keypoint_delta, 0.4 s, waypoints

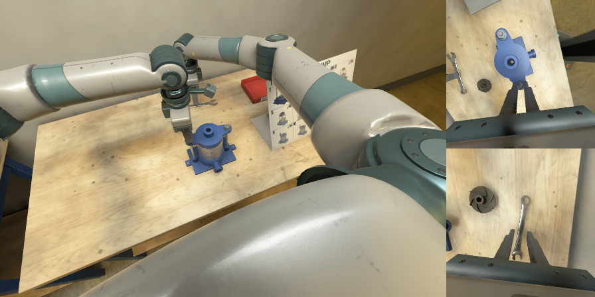R -134 647 650, 0 100 0, -21 0 98, 34. L -113 509 340, 0 100 0, 19 0 -98, 16. Base. Head -28 60. Camera 693, 0 87 50, 100 0 0

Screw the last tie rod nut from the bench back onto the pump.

R501501500499499501499500501 L499501499478500524523499479 B501500500 E500500
